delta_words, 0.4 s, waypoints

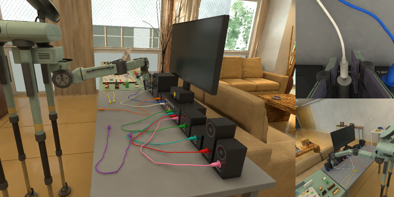R 12 432 1576, 17 98 5, -25 0 97, 22. Base. Camera 487, 1 32 95, 100 -4 0

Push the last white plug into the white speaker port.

R left 2 cw 1 tipright 1 B500500500
